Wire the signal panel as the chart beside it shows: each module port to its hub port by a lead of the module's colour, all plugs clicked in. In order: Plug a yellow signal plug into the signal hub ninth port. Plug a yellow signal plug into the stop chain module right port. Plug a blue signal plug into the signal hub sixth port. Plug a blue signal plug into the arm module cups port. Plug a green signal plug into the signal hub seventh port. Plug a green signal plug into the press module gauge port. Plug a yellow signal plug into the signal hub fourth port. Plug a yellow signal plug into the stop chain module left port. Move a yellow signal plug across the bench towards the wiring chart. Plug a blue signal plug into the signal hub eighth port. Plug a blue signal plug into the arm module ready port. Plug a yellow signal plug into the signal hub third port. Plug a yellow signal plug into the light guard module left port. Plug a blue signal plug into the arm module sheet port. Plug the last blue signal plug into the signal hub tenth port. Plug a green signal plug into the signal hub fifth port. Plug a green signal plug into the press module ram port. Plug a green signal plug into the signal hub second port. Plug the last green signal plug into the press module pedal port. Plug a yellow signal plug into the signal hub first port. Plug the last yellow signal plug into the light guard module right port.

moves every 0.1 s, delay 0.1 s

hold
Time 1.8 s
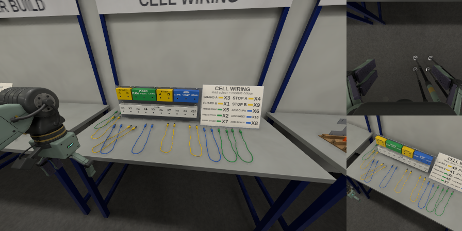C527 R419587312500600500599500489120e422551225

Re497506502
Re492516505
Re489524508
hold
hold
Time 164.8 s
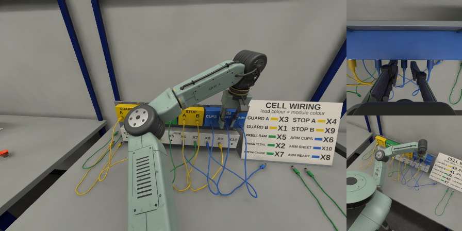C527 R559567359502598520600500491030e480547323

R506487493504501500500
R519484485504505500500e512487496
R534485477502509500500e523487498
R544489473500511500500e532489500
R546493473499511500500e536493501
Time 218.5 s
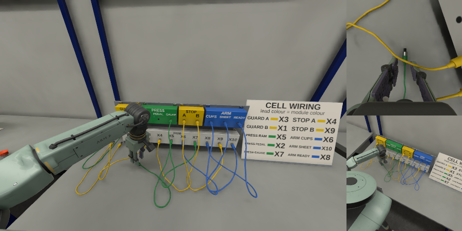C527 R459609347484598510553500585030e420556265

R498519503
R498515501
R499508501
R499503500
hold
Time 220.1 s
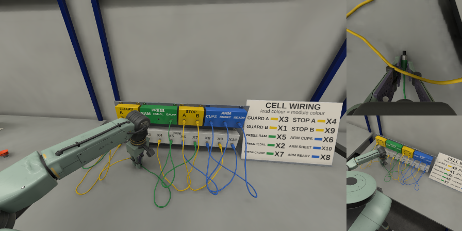C527 R458616348484598509554500584014e419560266

hold
R504495497500501500500e501494497
R508488491500503500500
R513482481500509500500
R516479474500514499500
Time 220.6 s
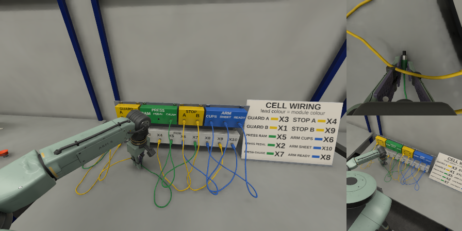C527 R460614347485598510555500583014e420558265

R514477477500517499500
R509473484499519500500
R504471491499519500500e500495491
R502470495499519500500e501495494
R500469498500519500500e501497497
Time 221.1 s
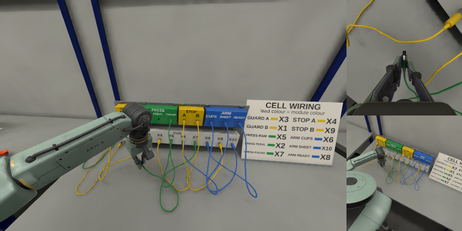C527 R465601337489598514577500563014e419557257

R499468500500519500500e501498500
R498467503500519500500e501497503
R499468505500518500500
R499470510500518500500
R500471516500518500500
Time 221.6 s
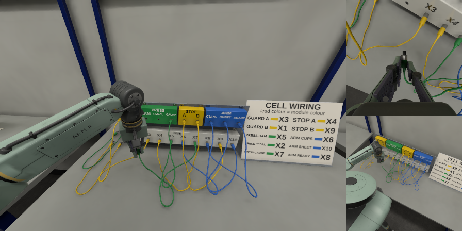C527 R465585338494598517594499534014e419555258

R500473525500518501500
R501474533501518501500e511492529
R502479540501517500500e514491532
R502483541502514500500
R502489533502510501500
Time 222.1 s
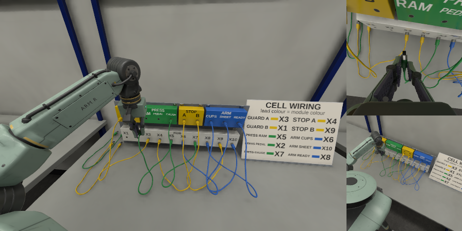C527 R465571351500598518600499502014e424552271

R501493522502506501500
R500496511
hold
R500500500500500500500
hold
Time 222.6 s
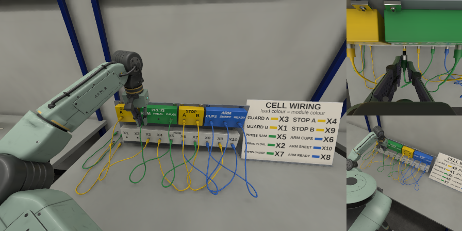C527 R466567362502598520600500491014e428551280

hold
R500501500
hold
R500500502
R501500503
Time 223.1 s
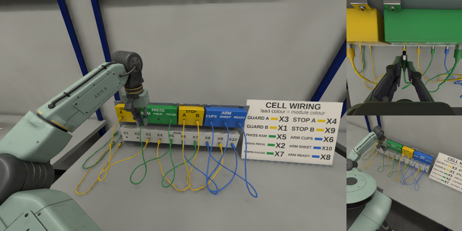C527 R466567362502598520600500491014e428551280

R502500505
R501500506
R500500506
R500500506501500500500
R501500506
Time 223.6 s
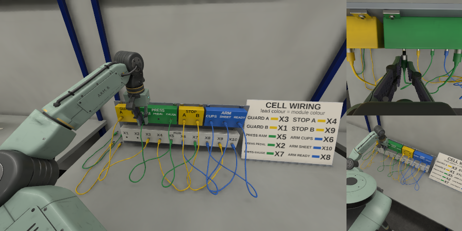C527 R466567364502598519600500491014e429551282

R501500506
R501500507
R501500507
R501500508
R501501509
